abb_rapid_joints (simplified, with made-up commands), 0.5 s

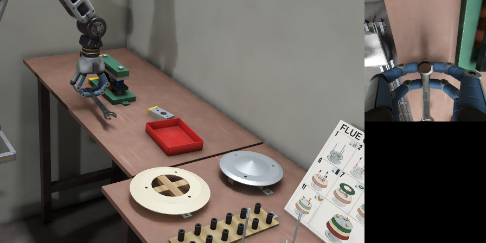R joints -5 16 127 0 37 9, 712 38 906, 0 0 -100, 100 -6 0, 21, tips 18 -18 130, 18 19 130, -18 14 129, -18 -13 130. Torso joints 359. Camera 24 -1435 1650, 54 71 -45, 83 -55 10
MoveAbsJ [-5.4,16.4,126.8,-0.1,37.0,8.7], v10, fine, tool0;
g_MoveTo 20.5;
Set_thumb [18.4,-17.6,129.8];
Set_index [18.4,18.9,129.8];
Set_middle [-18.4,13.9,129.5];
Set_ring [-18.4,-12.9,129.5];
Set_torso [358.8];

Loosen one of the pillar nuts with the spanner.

MoveAbsJ [-17.0,16.3,115.5,-0.2,48.3,13.5], v300, fine, tool0;
g_MoveTo 6.0;
Set_thumb [18.4,0.3,117.8];
Set_index [18.4,-9.6,110.3];
Set_middle [-18.4,-12.0,111.5];
Set_ring [-18.4,13.0,111.6];
